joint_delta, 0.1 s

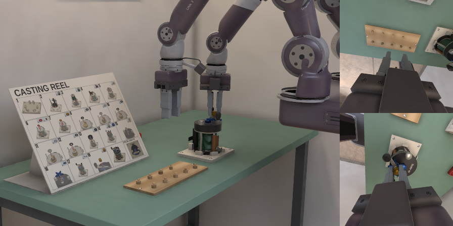R joints -30 27 30 87 0 36 -87, 417 17 999, 0 0 -100, 89 45 0, 16. L joints 12 15 30 100 -1 35 -12, 415 266 1037, 0 1 -100, -1 -100 -1, 32. Torso joints 797. Base. Camera -415 1456 1348, 56 -80 -21, -82 -58 1

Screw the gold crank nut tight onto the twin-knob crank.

R499503500498500498802495 L500500500499500501500500 B500500500
